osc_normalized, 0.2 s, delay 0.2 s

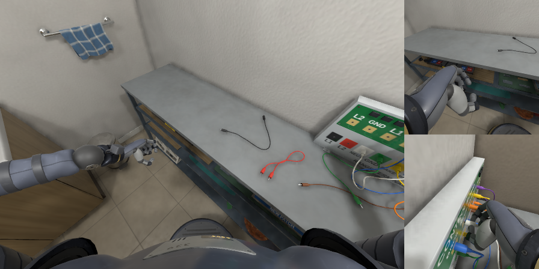R 320 -784 177, 34 -37 -86, -73 -68 0, 1, tips 17 35 106, 18 57 109, 7 45 63, -10 44 56, -22 42 50. L 411 183 90, -10 -57 -82, -98 18 0, 13, tips 17 -27 107, 17 -67 107, 7 -44 74, -10 -40 66, -22 -39 60. Base. Head -2 52. Camera 124 -1 595, 62 -2 -78, -3 -100 0

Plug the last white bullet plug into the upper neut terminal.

[0.012, -0.010, 0.004, 0.000, 0.000, 0.000, 0.99, 0.000, 0.000, 0.000, 0.000, 0.000, 0.000, 0.000, 0.000, 0.000, 0.000, 0.000, 0.000, 0.000, 0.000, 0.000, 0.000, 0.000, 0.000, 0.000, 0.000, 0.000, 0.72, 0.000, 0.000, 0.000, 0.000, 0.000, 0.000, 0.000, 0.000, 0.000, 0.000, 0.000, 0.000, 0.000, 0.000, 0.000, 0.000, 0.000, 0.000, 0.000, 0.000]
